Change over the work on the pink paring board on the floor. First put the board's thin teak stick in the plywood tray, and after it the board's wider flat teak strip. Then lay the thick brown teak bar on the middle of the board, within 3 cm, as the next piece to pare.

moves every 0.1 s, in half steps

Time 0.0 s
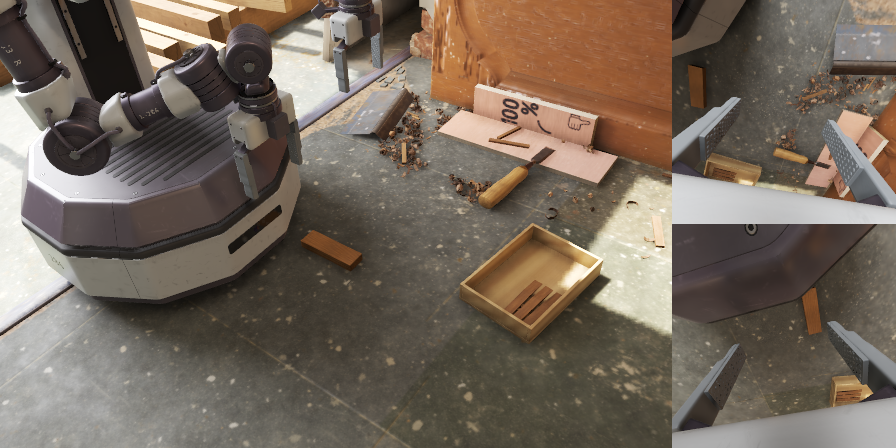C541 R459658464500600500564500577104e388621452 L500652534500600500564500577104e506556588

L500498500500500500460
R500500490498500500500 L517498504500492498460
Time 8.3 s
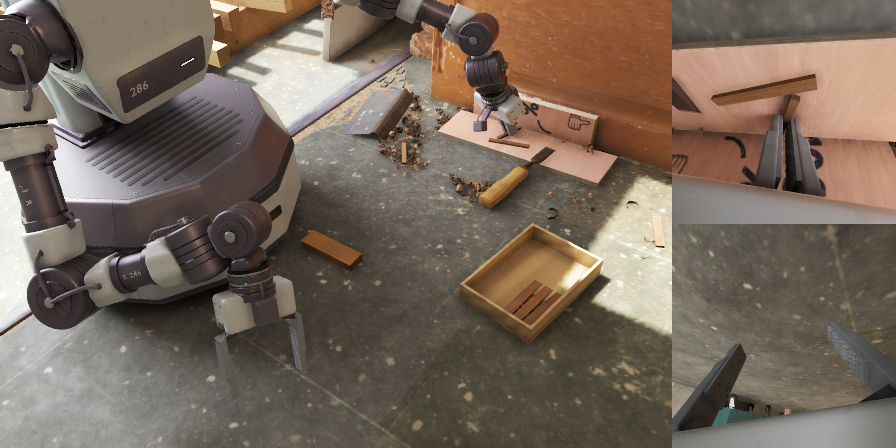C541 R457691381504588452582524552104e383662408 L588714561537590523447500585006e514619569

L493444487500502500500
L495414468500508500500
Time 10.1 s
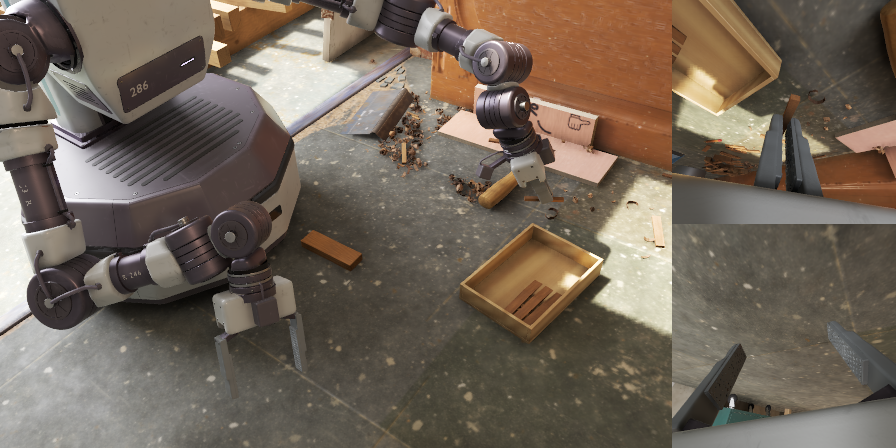C541 R456691381504588452582524552104e383662408 L585696471543590491520500598006e522618531

L480518388500526500500
L487522407500518500500
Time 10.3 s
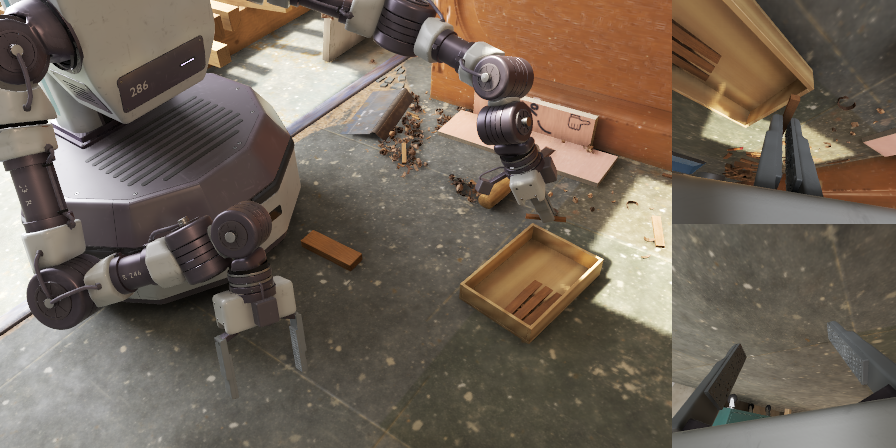C541 R456691381504588452582524552104e382662408 L583698460542590488529500596006e522618522

L492520432498510499500
L497510462498504499500
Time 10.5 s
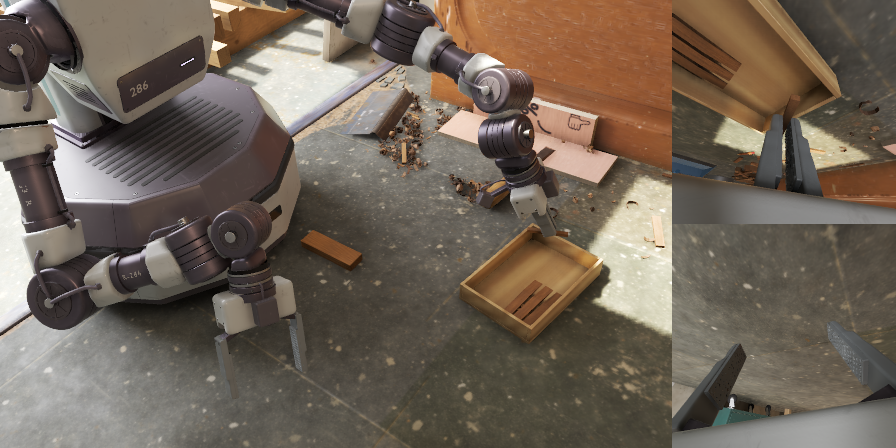C541 R457691381504588452582524552104e382662408 L583701454542590486531500595006e520619515

L499504486
hold
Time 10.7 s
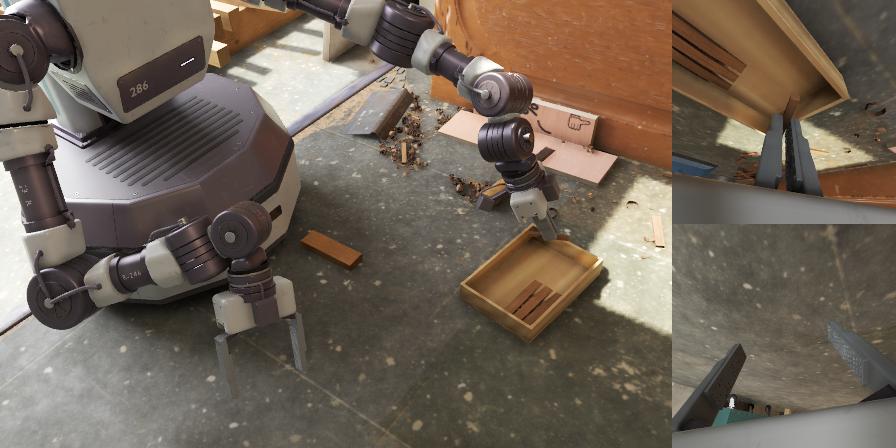C541 R457691381504588452582524552104e382662408 L583701453542590486531500595006e520619513

hold
hold
L494516501
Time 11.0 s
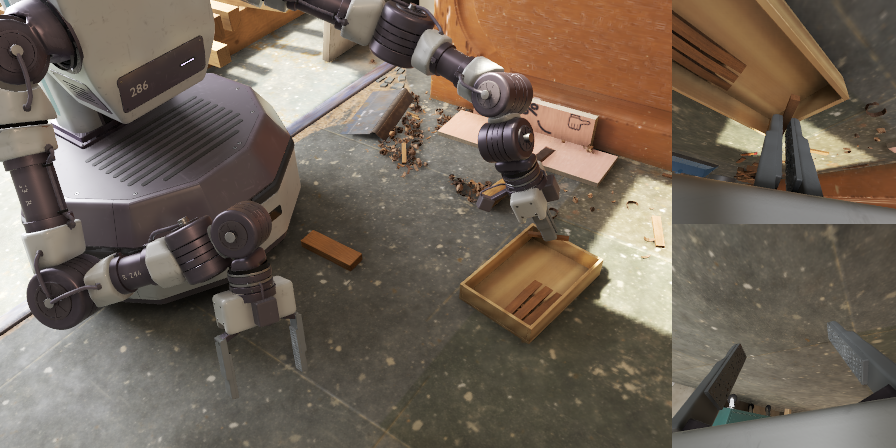C541 R457691381504588452582524552104e382662408 L583701453542590486531500595006e520619513

L490538502500498500500
L490554502
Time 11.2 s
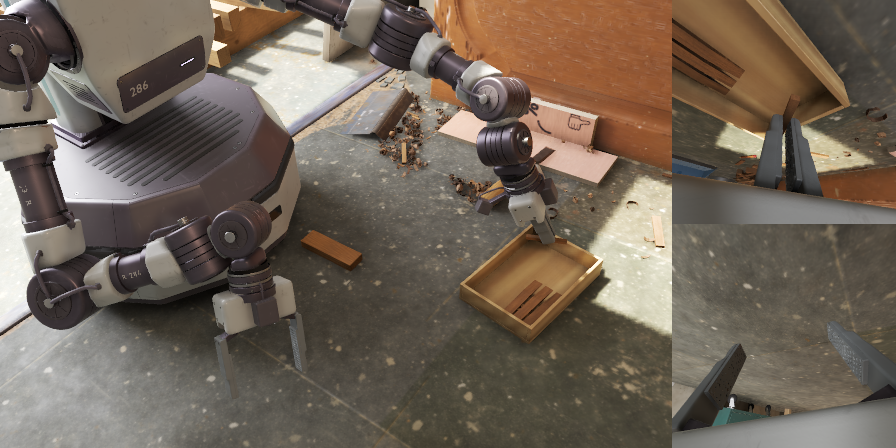C541 R456691381504588452582524552104e382662408 L582704454542590486531500595006e519621513

L494552501
L496544501
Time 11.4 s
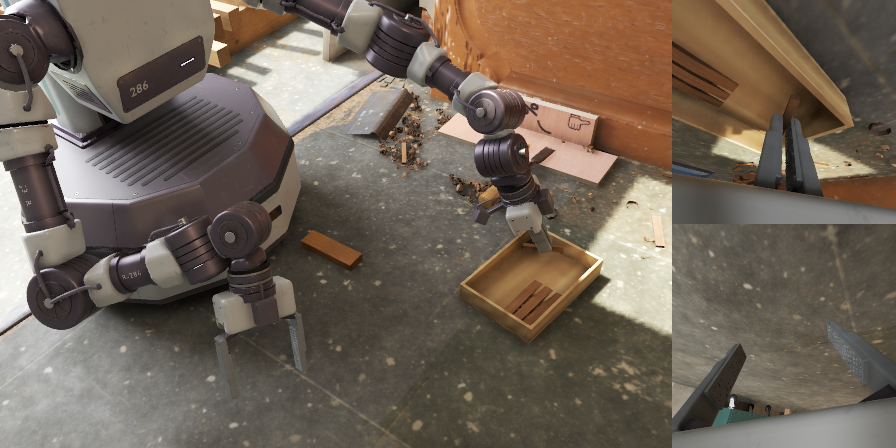C541 R456691381504588452582524552104e382662408 L582710454542590486531500595006e517624511

L498530500
L498516500
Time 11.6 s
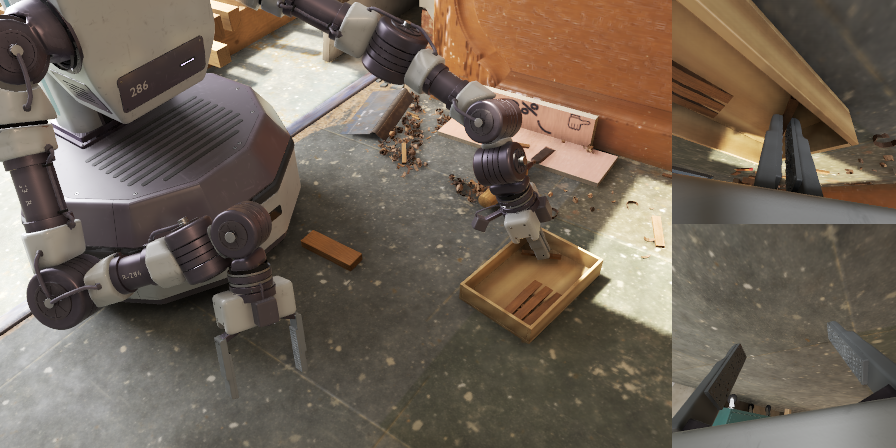C541 R456691381504588452582524552104e382662408 L581714454542590486531500595006e516625509

L498506500500500500510
hold
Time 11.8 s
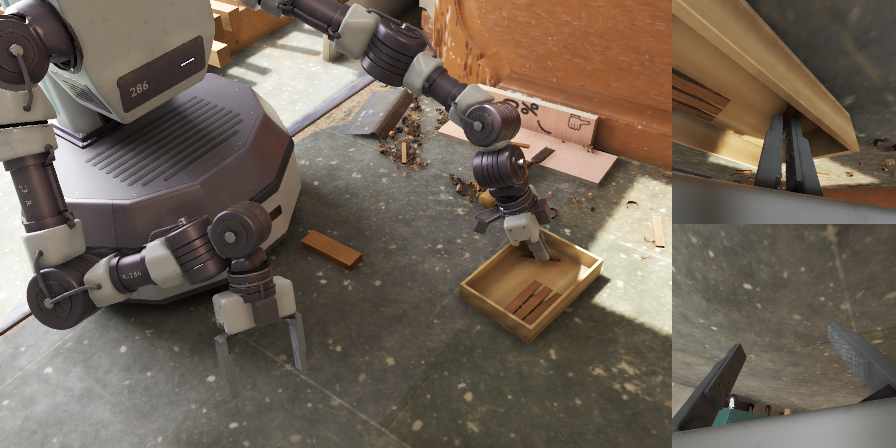C541 R457691381504588452582524552104e382662408 L581715454542590486531500595008e515626509

L500498500
hold
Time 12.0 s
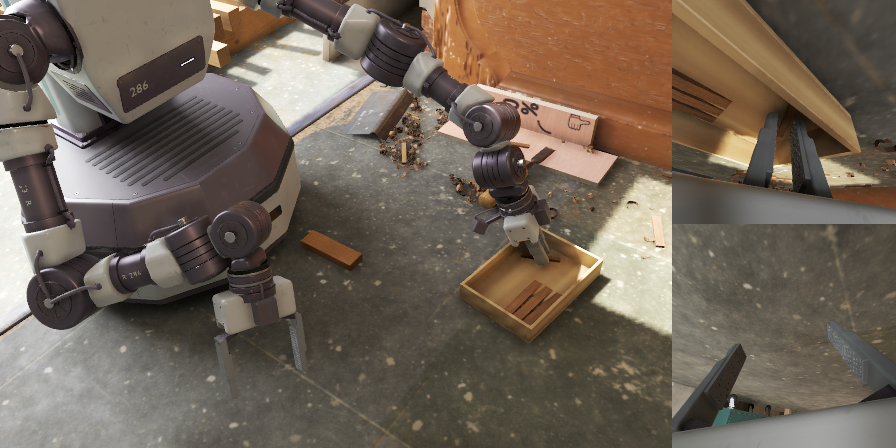C541 R457691381504588452582524552104e382662408 L581715454542590486531501595017e515626509

hold
hold
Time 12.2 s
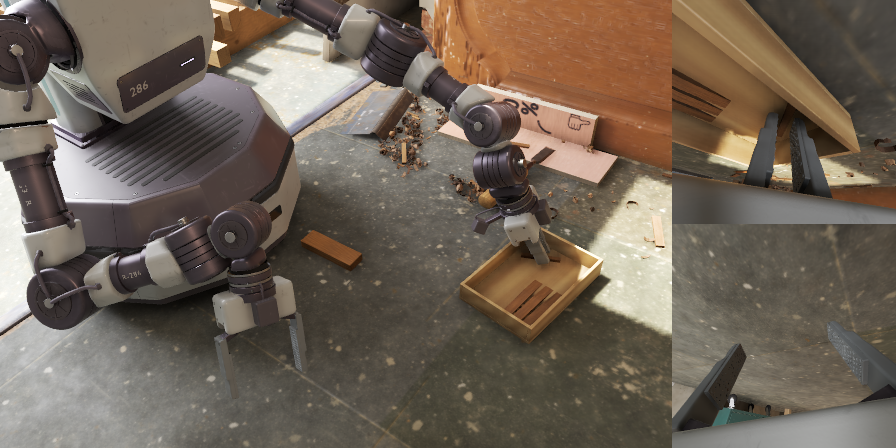C541 R457691381504588452582524552104e382662408 L581715454542590486531500595016e515626509

L500472500
L499442502
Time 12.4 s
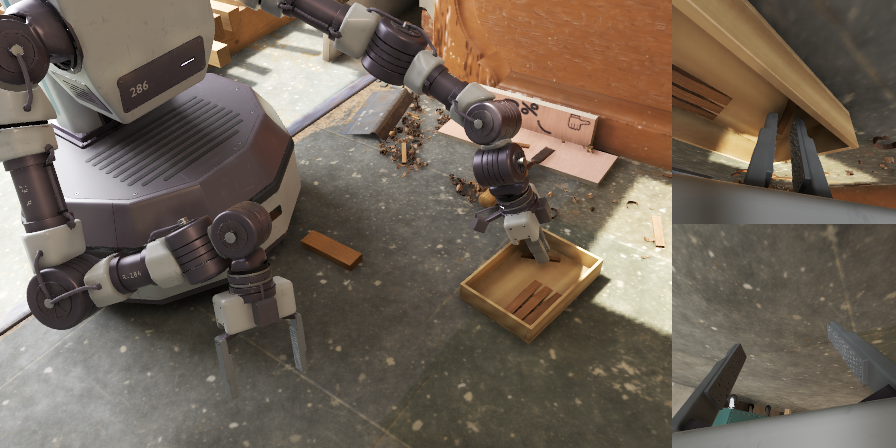C541 R456691381504588452582524552104e382662408 L581714454541590486531500595017e516625509

L499412515e530466550
L498410535500502500511e531464565
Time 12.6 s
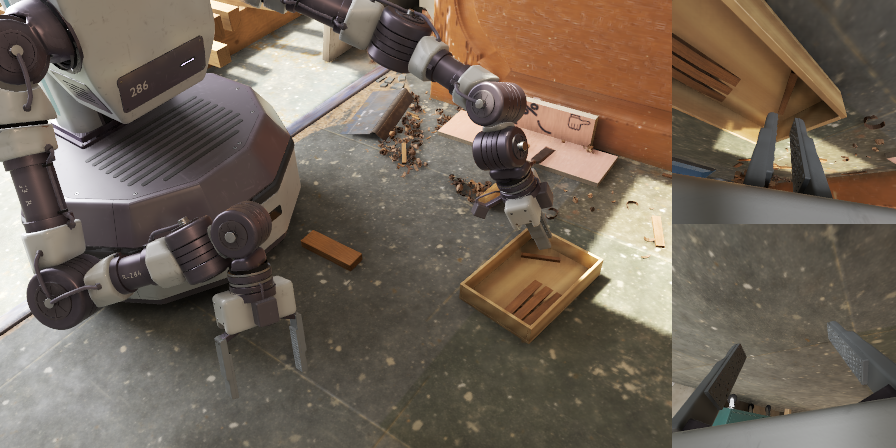C541 R457691381504588452582524552104e382662408 L581705454542590486531501595017e519622514

L499428566500504498500
L496456591500504498500
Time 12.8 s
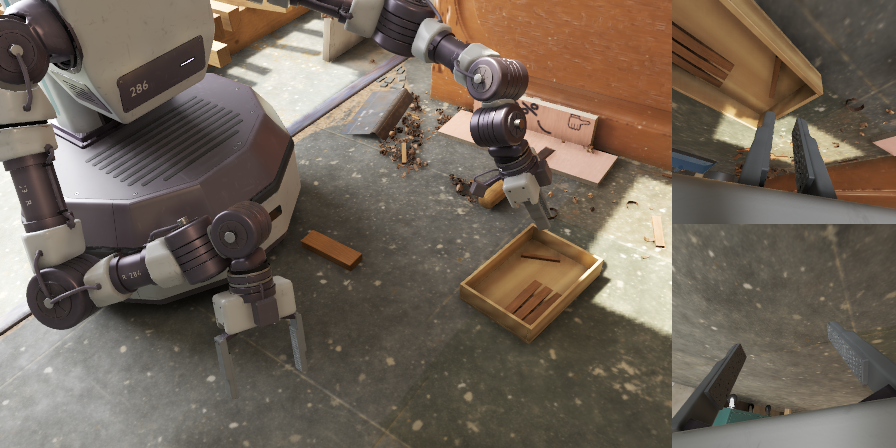C541 R457691381504588452582524552104e382662408 L581697462543589485532500595026e521619523

L495484610500504498500
L497494612500506498500
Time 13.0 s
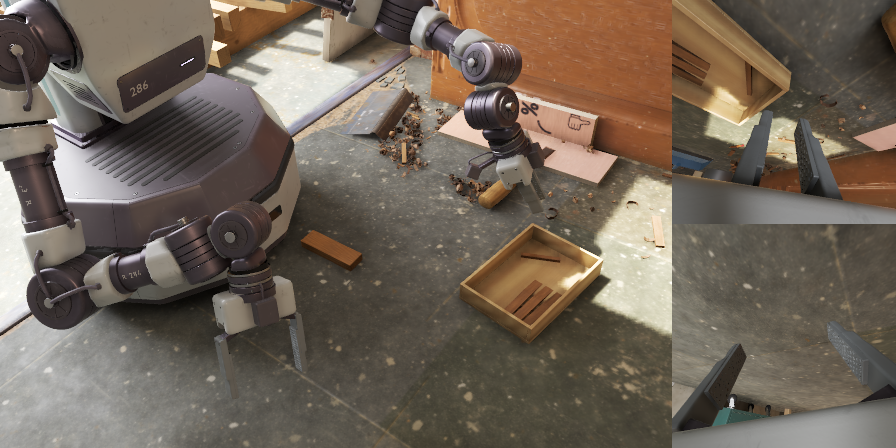C541 R456691381504588452582524552104e382662408 L581695473543589484533500594028e522619535

L496500614500506500500
L497500612500506498500
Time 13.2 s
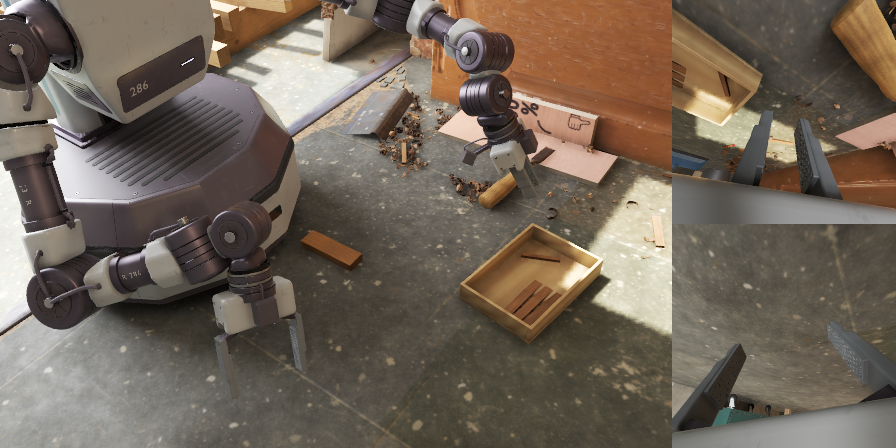C541 R456691381504588452582524552104e382662408 L580696484543589484535500594028e521618546

L495500612
L496500614500504498500
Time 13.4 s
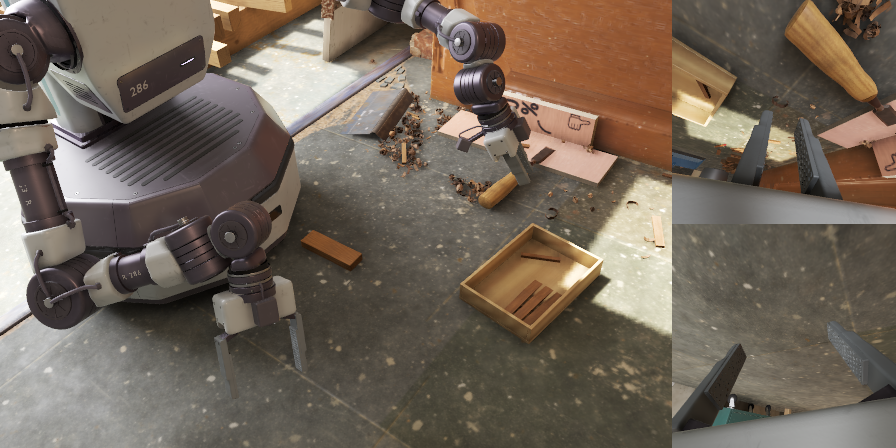C541 R456691381504588452582524552104e382662408 L580696492544588483536500593028e520617557

L497498612500506498500e477468596
L497500612500506498500
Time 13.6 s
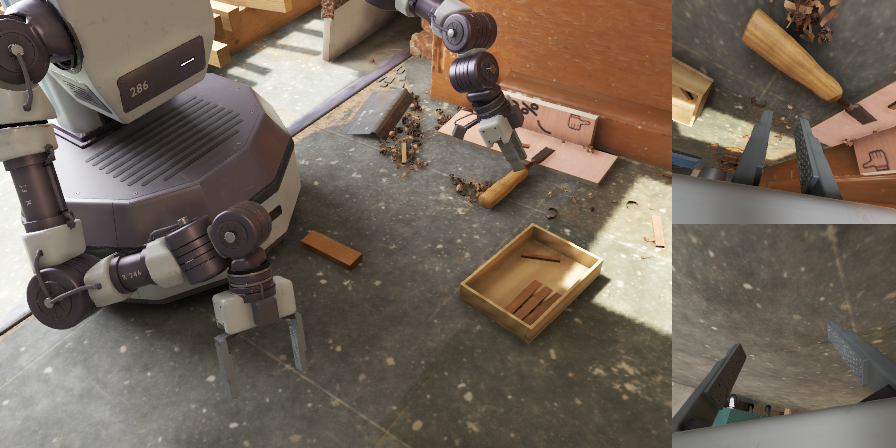C541 R456691381504588452582524552104e382662408 L580696506544588482539500592028e517614567

L495500610498506499500
L495500612498504499500
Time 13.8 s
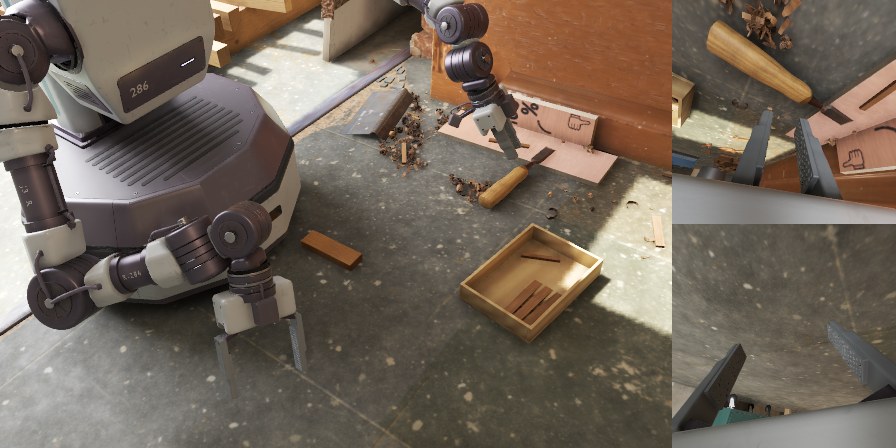C541 R456691381504588452582524552104e383662408 L579696515544588481540500592028e514611575

L499502611500506498500
L503508610500506498500
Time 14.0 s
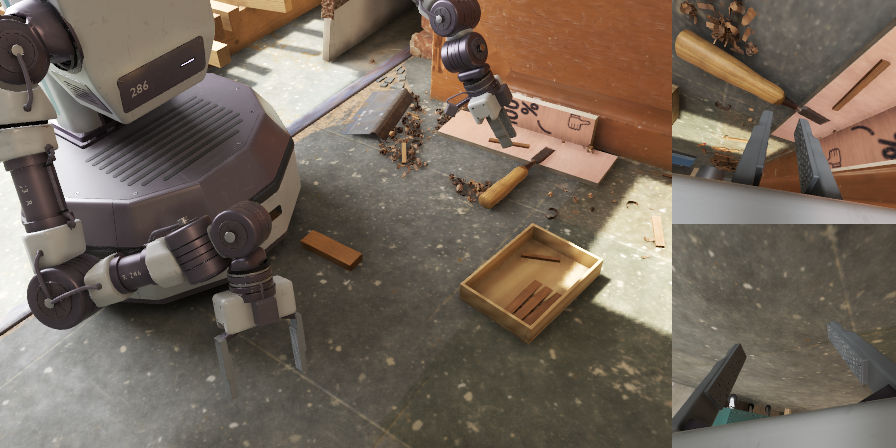C541 R457691381504588452582524552104e383662408 L579696525544587480541500591028e511607583

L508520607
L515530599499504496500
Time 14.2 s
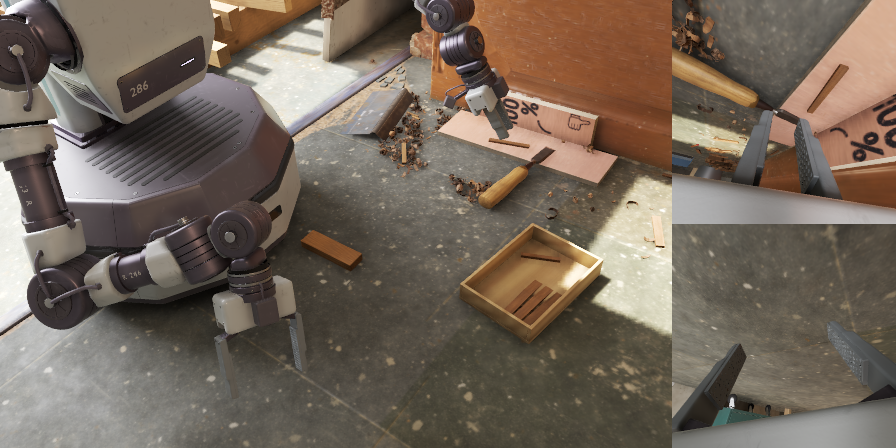C541 R457691381504588452582524552104e383662408 L580699539544587479543500590028e508604587

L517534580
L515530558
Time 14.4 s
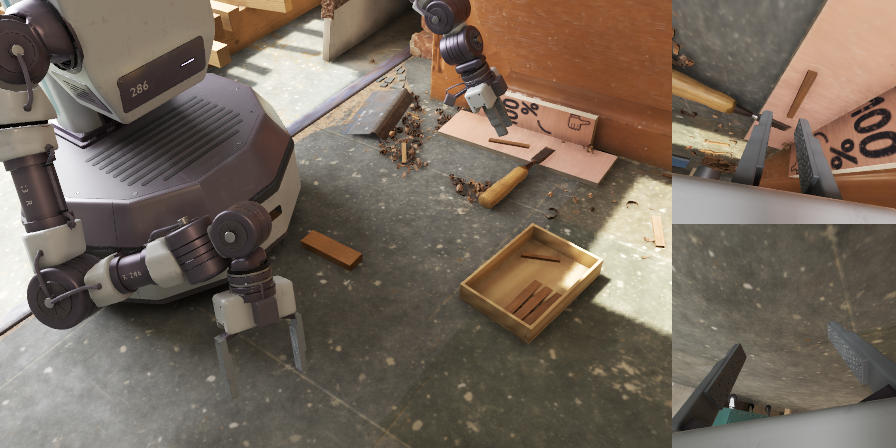C541 R456691381504588452582524552104e383662408 L582703546545587478544500590028e507604589

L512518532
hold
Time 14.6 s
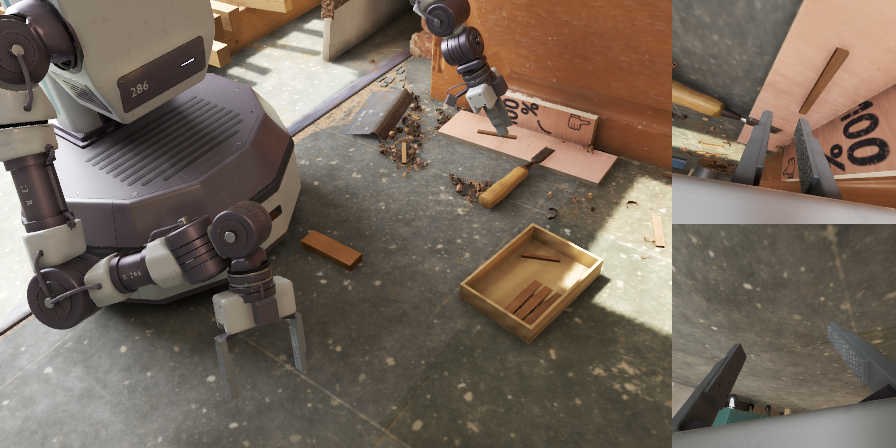C541 R456691381504588452582524552104e383662408 L583705549545587478544500590028e507605589

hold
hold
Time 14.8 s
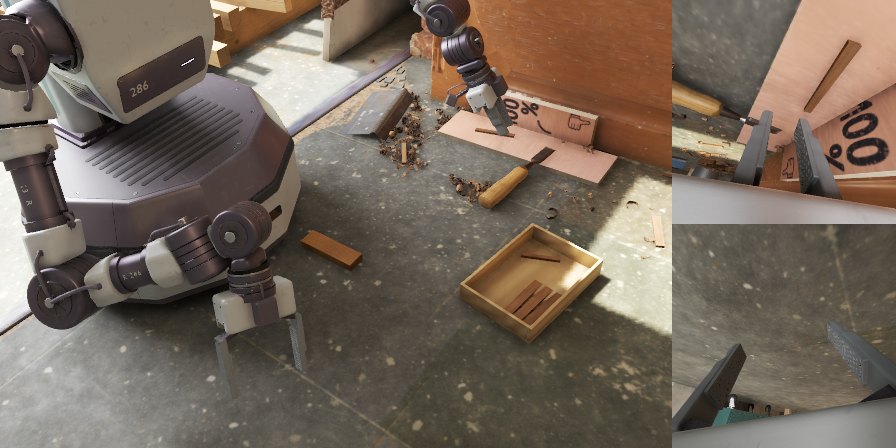C541 R457691381504588452582524552104e383662408 L583705549545586478544500590028e507605589

L487500522
L474504545
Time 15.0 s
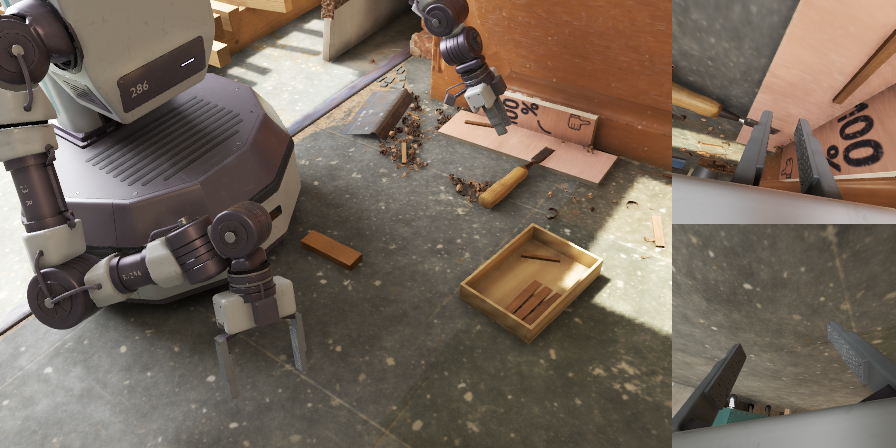C541 R457691381504588452582524552104e383662408 L582705552545587478544500590028e506605590

L467506561
L471504552
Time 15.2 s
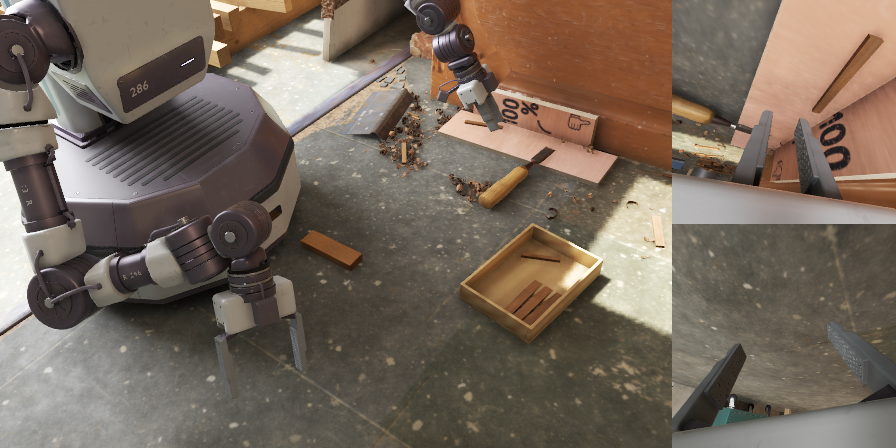C541 R457691381504588452582524552104e383662408 L579706557545587478544500590028e504602593

L481502535
hold
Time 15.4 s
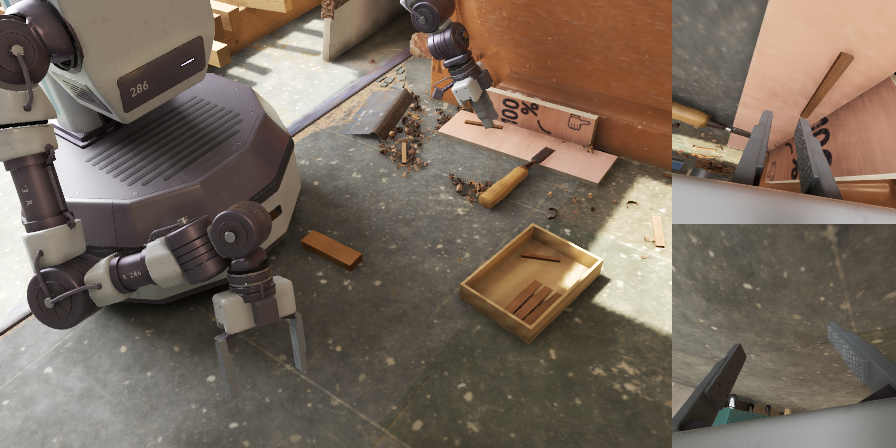C541 R456691381504588452582524552104e383662408 L577706560545586478544500590028e503600594

L499498502
hold
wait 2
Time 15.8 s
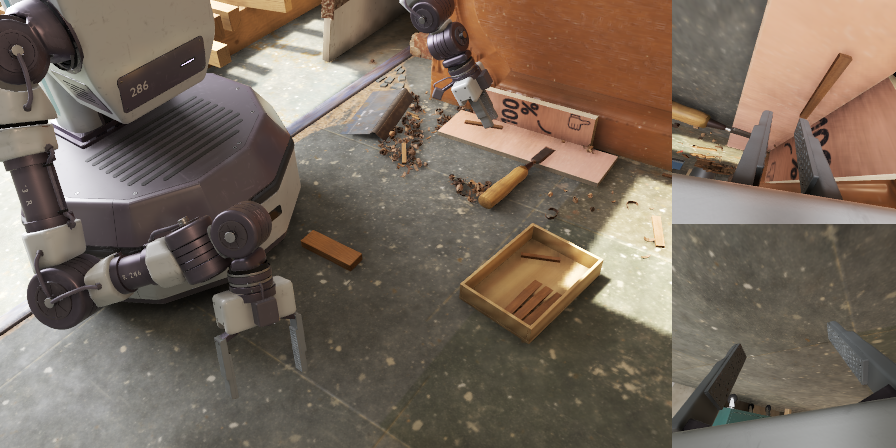C541 R456691381504588452582524552104e382662408 L577706560545586478544500590028e503600594

L487498524
L475498545
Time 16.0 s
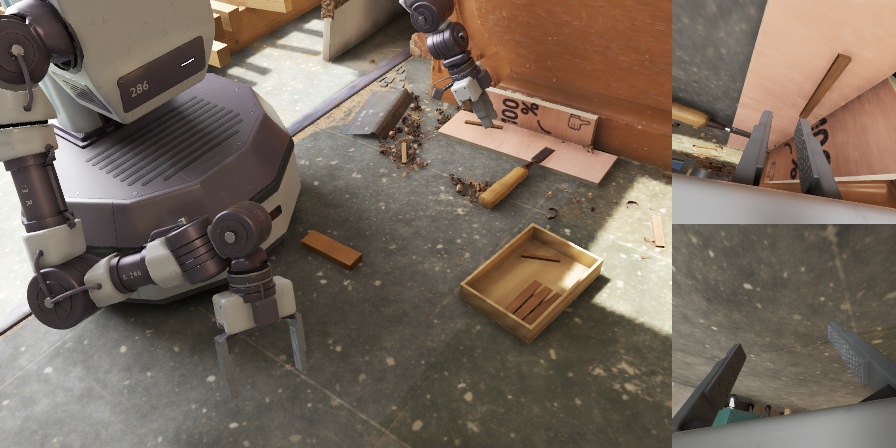C541 R456691381504588452582524552104e382662408 L576706562545586478544500590028e503599595

L468498557
L471498550
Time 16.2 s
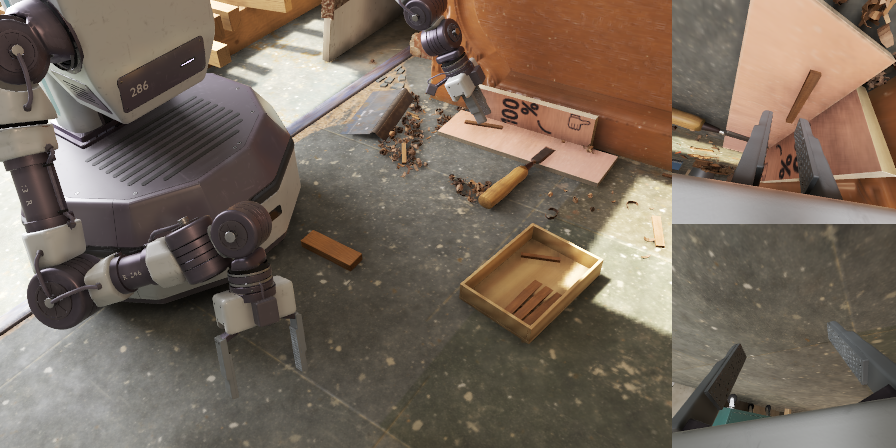C541 R457691381504588452582524552104e383662408 L573706567545587478544500590028e501597597

L481498533
hold
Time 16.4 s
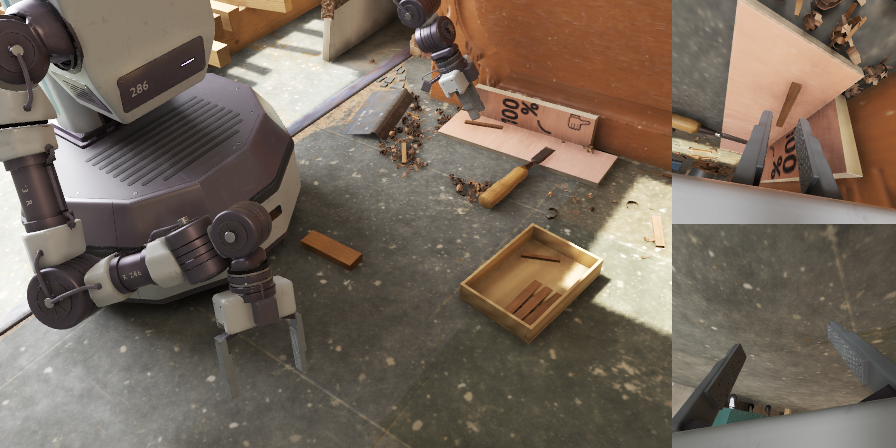C541 R457691381504588452582524552104e383662408 L571706571545587478544500590028e500595598

hold
L500496500
hold
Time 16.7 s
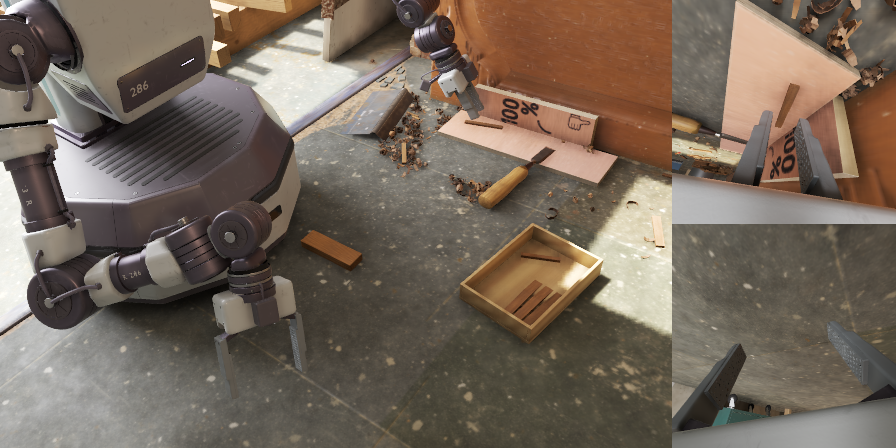C541 R456691381504588452582524552104e383662408 L571706571545587478544500590028e500594598

L505502497
L515512492
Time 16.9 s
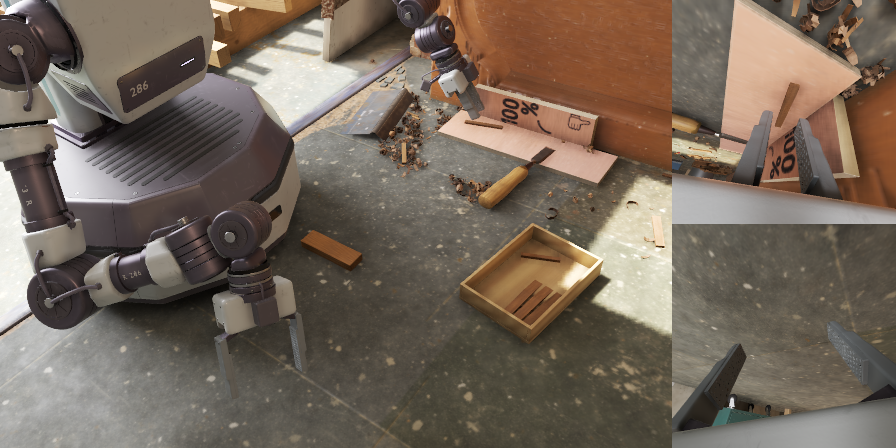C541 R456691381504588452582524552104e383662408 L571706571545586478544500590028e500595598

L518522490
L517524492
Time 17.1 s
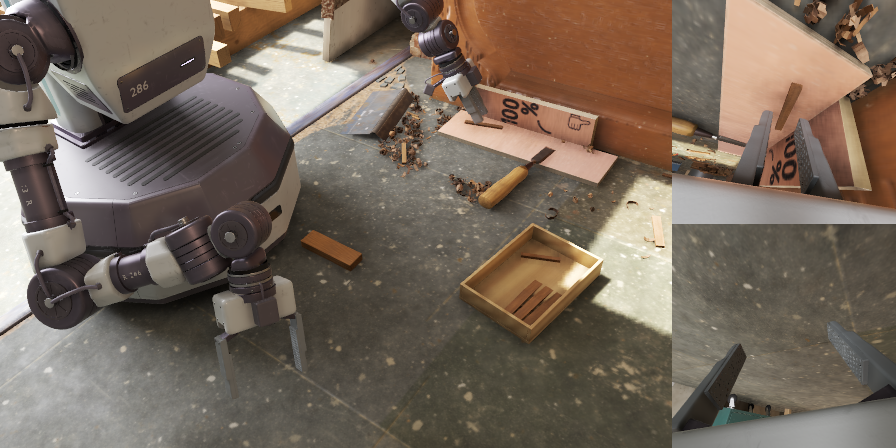C541 R456691381504588452582524552104e383662408 L573709570545587478544500590028e501598597

L509524496
L503518497
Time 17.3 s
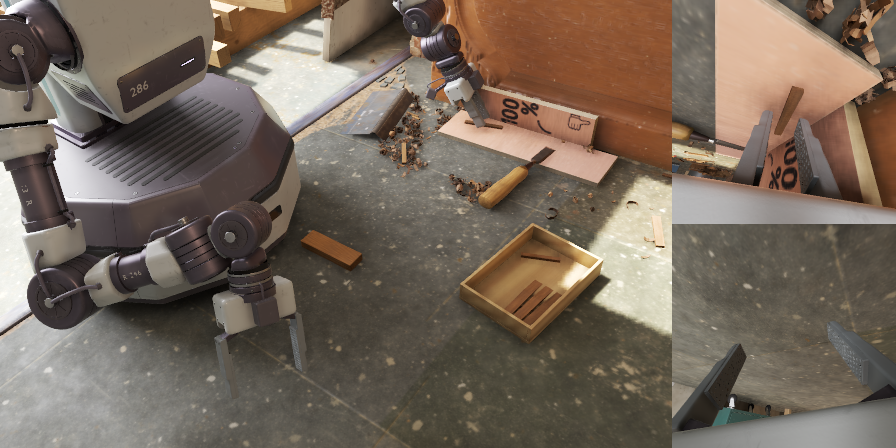C541 R457691381504588452582524552104e383662408 L574712570545586478544500590028e502601596

L500510500
hold
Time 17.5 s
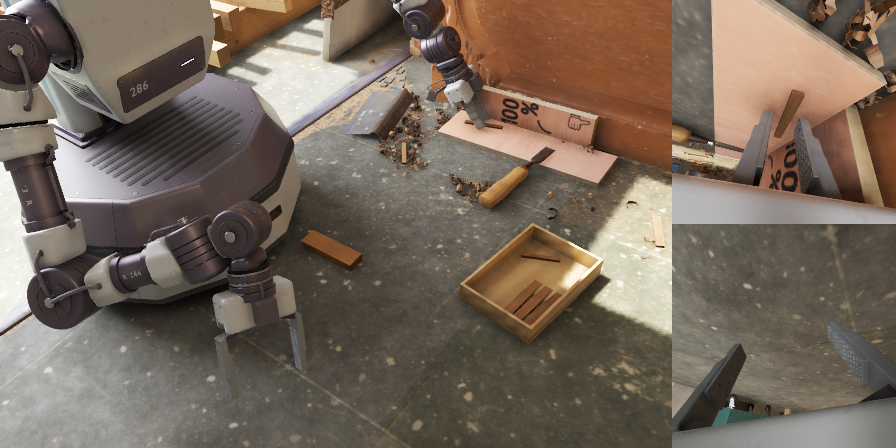C541 R457691381504588452582524552104e383662408 L574713570545586478544500590027e502602595

hold
L499502502500500500490
L499502502500500500490
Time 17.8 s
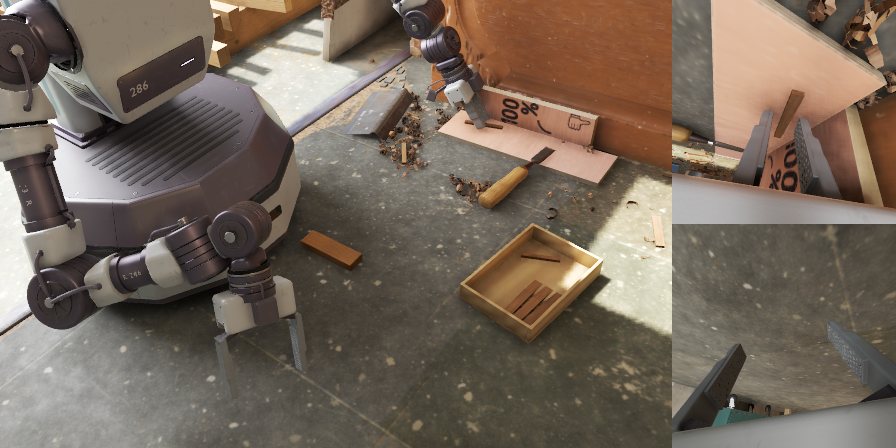C541 R456691381504588452582524552104e383662408 L574713570545586478544500590025e502602595

L498502500500500500490
L498500499500500502478
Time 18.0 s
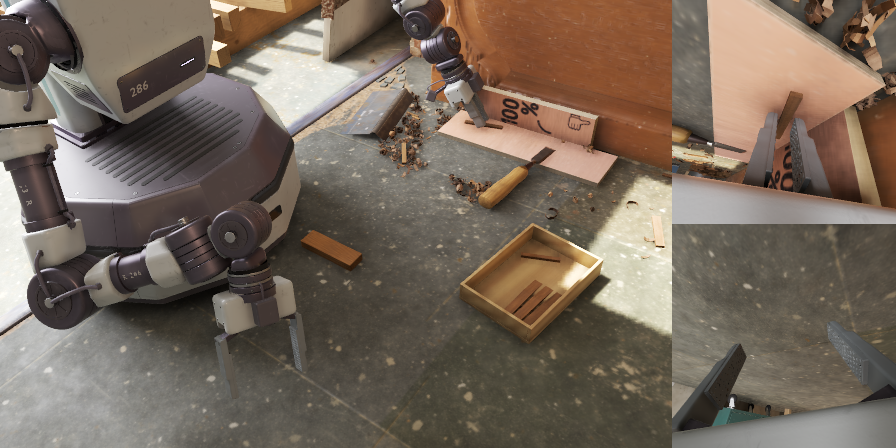C541 R456691381504588452582524552104e383662408 L574713570545586478544500590017e502602595

hold
L502498500500500500500
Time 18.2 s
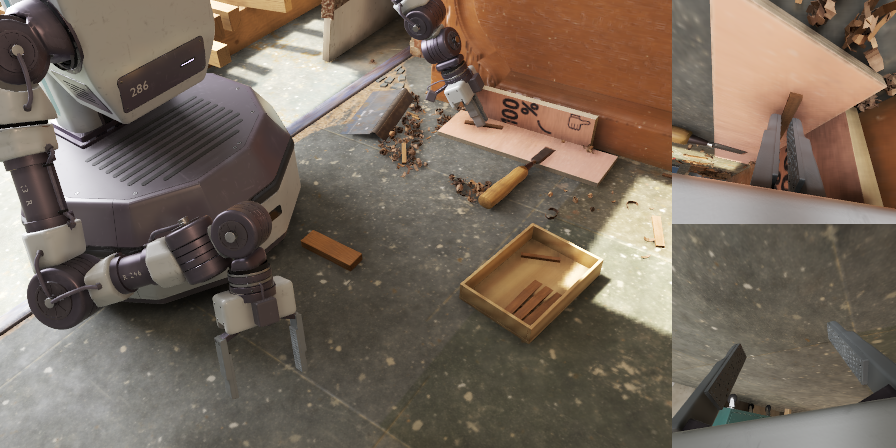C541 R456691381504588452582524552104e383662408 L574713570544587478544500590010e502603595

hold
hold
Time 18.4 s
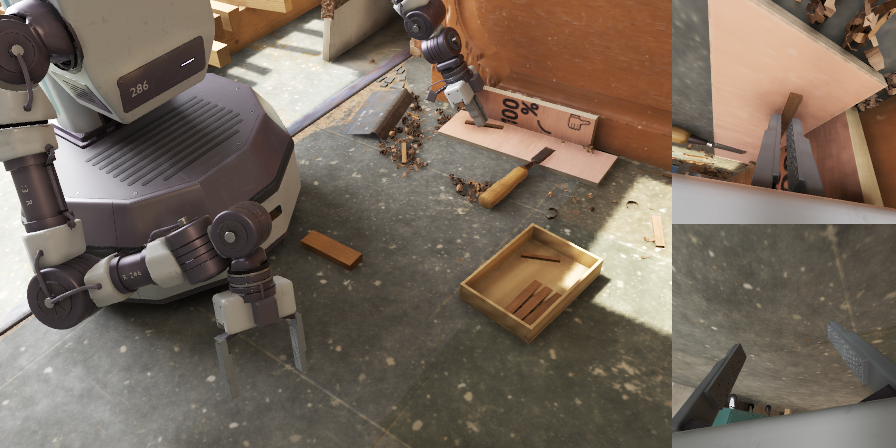C541 R456691381504588452582524552104e383662408 L574713570545587478544500590009e502603595

hold
hold
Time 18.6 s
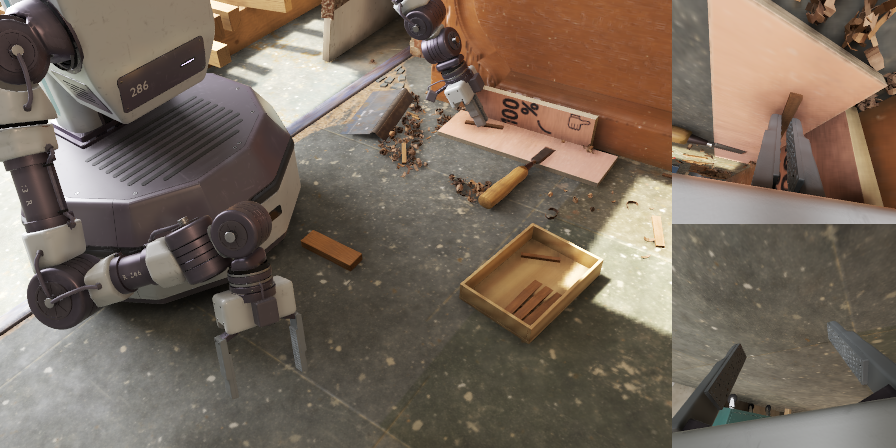C541 R457691381504588452582524552104e383662408 L574713570545587478544500590009e502603595

L495466495
L493436487
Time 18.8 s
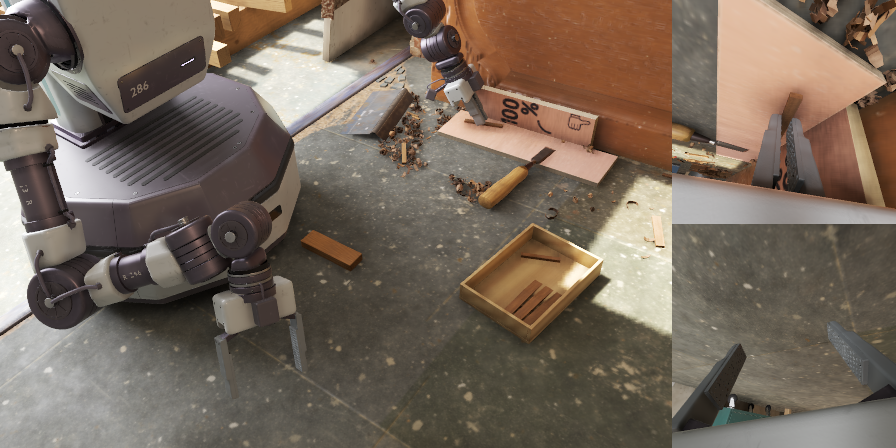C541 R457691381504588452582525552104e383662408 L574710569545587478544500590009e502601595

L496410466500502500500
L500414438500504500500
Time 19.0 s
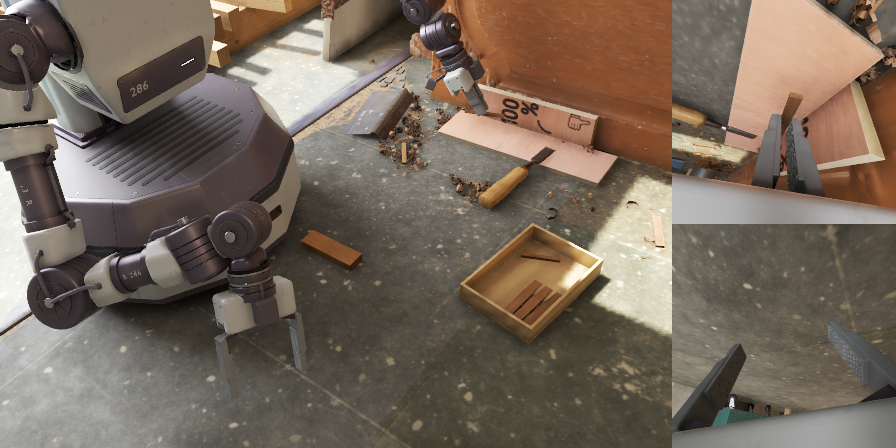C541 R457691381504588452582524552104e383662408 L573703567545587478544500590009e501594598

L510436409500506500500
L517466389500506500500
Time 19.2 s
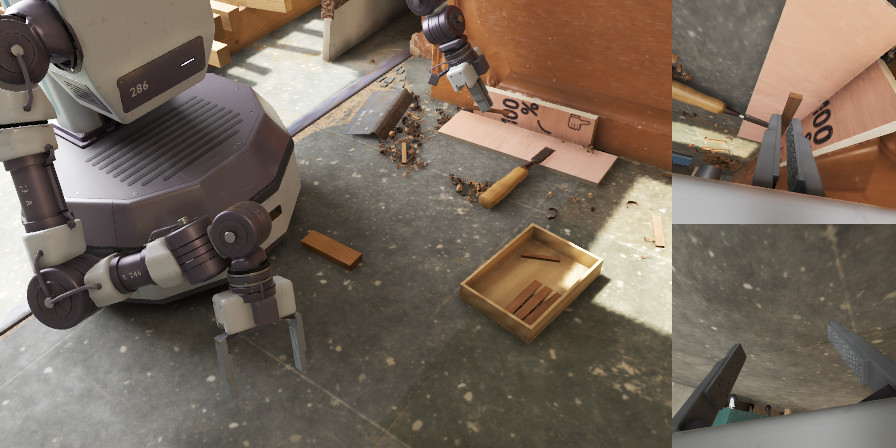C541 R456691381504588452582524552104e383662408 L574696556544587477546500589009e501591598

L523488378500506500500
L523494378500506500500e532556454
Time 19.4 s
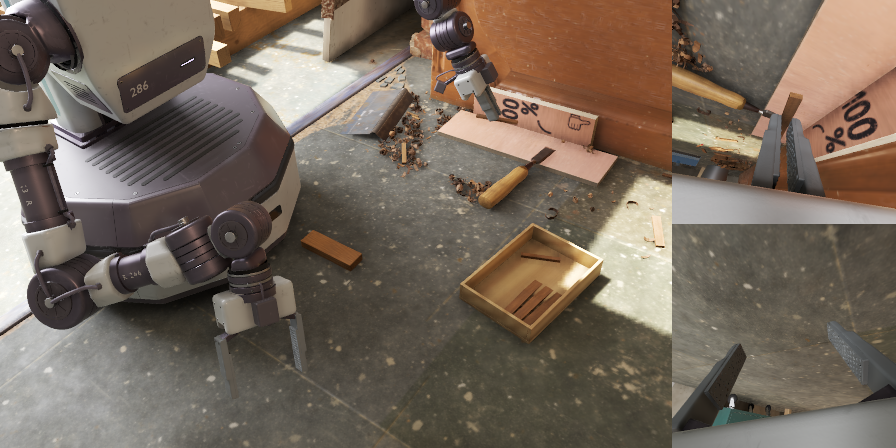C541 R456691381504588452582525552104e383662408 L577695544544587476548500588009e504597595

L521496376500506500500e538556442
L518498375500506500500e538552436
